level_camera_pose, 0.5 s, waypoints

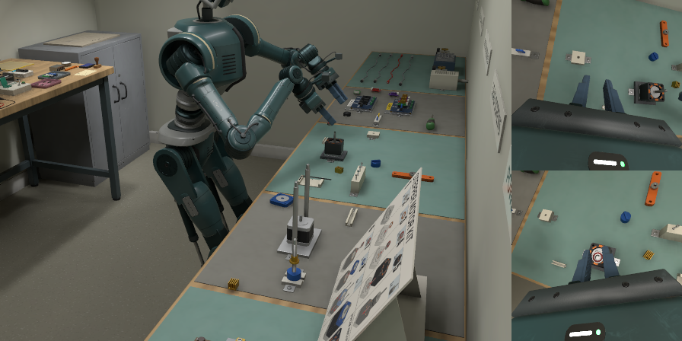R 251 579 1772, 67 74 9, 13 -1 -99, 21. L 318 565 1972, 61 74 -28, -42 0 -91, 26. Base. Camera 714, 0 40 92, 100 0 0
R563645693567574509513499401021 L580641743561574472458500409026 B500500500

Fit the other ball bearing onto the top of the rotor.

R563646693567574509514499401012
